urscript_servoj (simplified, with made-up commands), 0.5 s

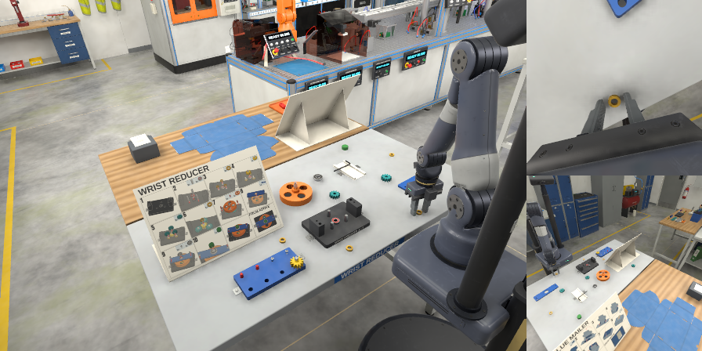R joints 23 26 133 0 21 -7, 267 -86 14, 0 0 -100, -25 -97 0, 36. Torso joints 526. Base. Camera -291 805 834, 74 -38 -56, -51 -86 -8
servoj([0.3929, 0.4536, 2.3231, -0.0078, 0.3670, -0.1292])
rq_move(173)
set_torso([0.526])
set_base([0.000, 0.000, 0.0000])

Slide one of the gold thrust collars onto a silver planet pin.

servoj([0.3908, 0.4558, 2.3224, -0.0090, 0.3662, -0.1301])
rq_move(255)
